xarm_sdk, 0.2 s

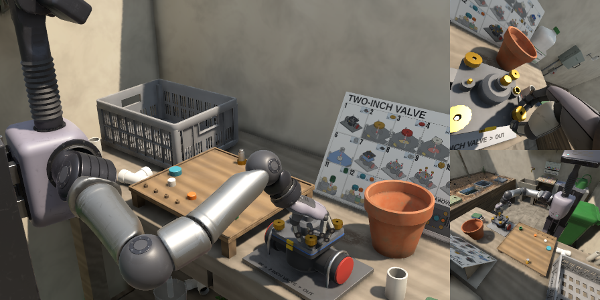R 444 -424 124, 1 0 -100, 84 -54 1, 26, tips 12 20 104, 20 58 105, 5 59 105, -8 34 54. Base. Camera -179 -1133 768, 47 78 -42, 85 -53 -4
arm.set_servo_cartesian([444.0, -423.9, 124.4, 179.6, -0.5, 57.4])
arm.set_gripper_position(275)
arm.move_thumb(12.5, 19.9, 104.2)
arm.move_index(19.9, 58.2, 104.8)
arm.move_middle(5.3, 59.0, 105.1)
arm.move_ring(-8.2, 33.6, 54.0)
base.move(0.0, 0.0, 0.0)

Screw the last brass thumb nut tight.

arm.set_servo_cartesian([443.8, -424.0, 124.3, 179.7, -0.4, 57.4])
arm.set_gripper_position(236)
arm.move_thumb(12.5, 23.8, 104.2)
arm.move_index(19.9, 55.9, 104.8)
arm.move_middle(5.3, 55.0, 105.1)
arm.move_ring(-8.2, 33.6, 55.2)
